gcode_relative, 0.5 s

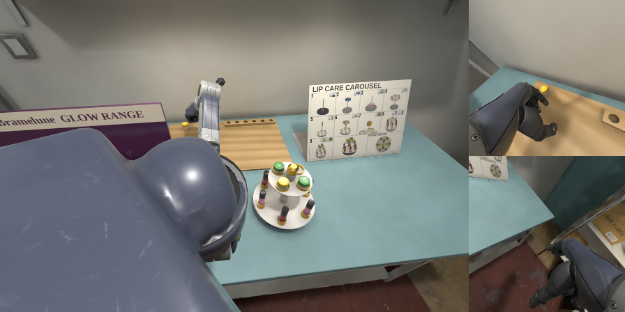R 479 -115 199, 0 0 -100, 100 0 0, 96, tips 15 -12 123, 21 106 124, 4 106 125, -13 107 122, -28 104 102. L 273 799 90, 23 13 -96, 53 -85 1, 26, tips 15 -19 124, 15 -75 126, 6 -44 74, -10 -41 66, -22 -39 59. Base. Head 63 45. Camera 69 75 609, 32 63 -71, 89 -45 0

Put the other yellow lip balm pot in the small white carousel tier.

T2 G91 G1 X-59.3 Y81.6 Z-10.6 A5.9 B-8.7 C19.4 S26.0
